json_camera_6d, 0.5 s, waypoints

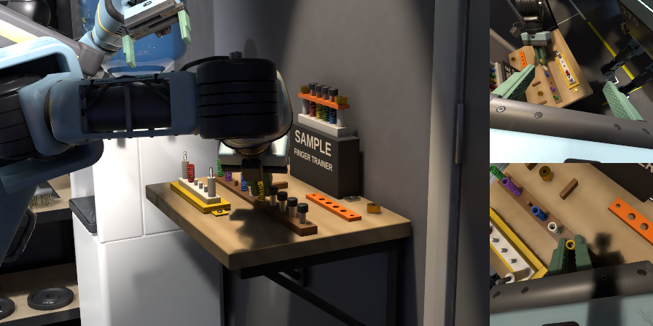R 29 44 1439, 13 62 77, 98 3 -19, 13. L -168 -221 1578, 15 79 -60, -91 35 24, 110. Camera 443, -2 -97 -25
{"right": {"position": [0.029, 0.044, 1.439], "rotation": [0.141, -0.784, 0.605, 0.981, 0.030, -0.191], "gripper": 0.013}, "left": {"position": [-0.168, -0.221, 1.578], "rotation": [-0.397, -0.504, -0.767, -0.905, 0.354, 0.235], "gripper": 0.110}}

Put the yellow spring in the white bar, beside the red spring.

{"right": {"position": [0.016, 0.015, 1.439], "rotation": [0.090, -0.790, 0.607, 0.991, 0.013, -0.131], "gripper": 0.000}, "left": {"position": [-0.168, -0.221, 1.578], "rotation": [-0.397, -0.504, -0.767, -0.905, 0.354, 0.236], "gripper": 0.110}}
